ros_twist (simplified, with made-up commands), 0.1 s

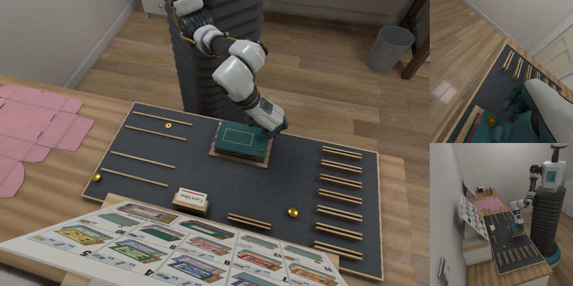R 532 -134 84, -2 0 -100, 71 71 -2, 14, tips 17 26 106, 17 67 108, 6 43 74, -10 40 66, -21 39 60. Base. Camera 862 -463 725, -48 24 -85, 48 88 -3

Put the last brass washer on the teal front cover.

twist: {linear: {x: -0.074, y: -0.087, z: 0.041}, angular: {x: 0.04, y: -0.04, z: 0.00}}
gripper: {position: 0.014}
thumb: {thumb_x: 0.000, thumb_y: 0.000, thumb_z: 0.000}
index: {index_x: 0.000, index_y: 0.000, index_z: 0.000}
middle: {middle_x: 0.000, middle_y: 0.000, middle_z: 0.000}
ring: {ring_x: 0.000, ring_y: 0.000, ring_z: 0.000}
little: {little_x: 0.000, little_y: 0.000, little_z: 0.000}
cmd_vel: {linear: {x: 0.000, y: 0.000}, angular: {z: 0.00}}
